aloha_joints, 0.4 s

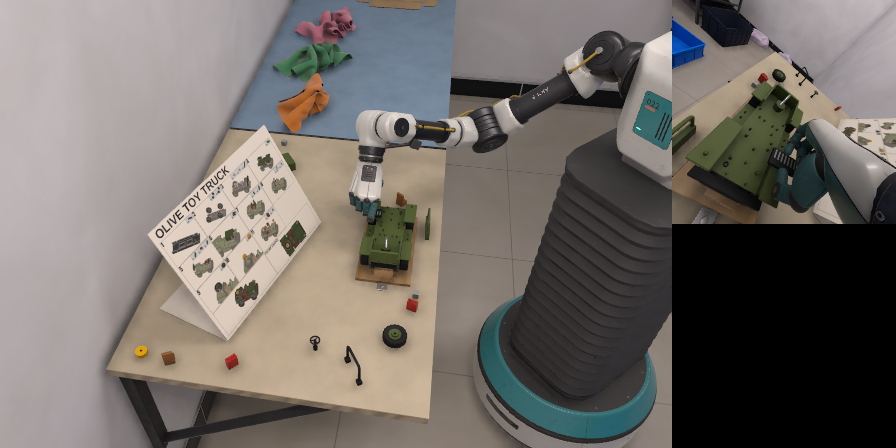R joints 35 30 82 56 -89 -44, 556 -358 850, 0 0 -100, 70 72 0, 10, tips 16 29 107, 18 64 108, 6 44 64, -10 42 57, -22 42 52. Torso joints 310. Base. Camera 1227 497 1877, -39 -60 -70, -83 56 -1
[0.610, 0.531, 1.438, 0.973, -1.553, -0.774, 0.11, 0.016, 0.029, 0.107, 0.018, 0.064, 0.108, 0.006, 0.044, 0.064, -0.010, 0.042, 0.057, -0.022, 0.042, 0.052, 0.310, 0.000, 0.000, 0.000]

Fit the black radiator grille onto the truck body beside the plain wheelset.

[0.609, 0.531, 1.438, 0.975, -1.551, -0.775, 0.15, 0.016, 0.025, 0.107, 0.017, 0.067, 0.108, 0.006, 0.045, 0.064, -0.010, 0.042, 0.057, -0.021, 0.041, 0.052, 0.310, 0.000, 0.000, 0.000]
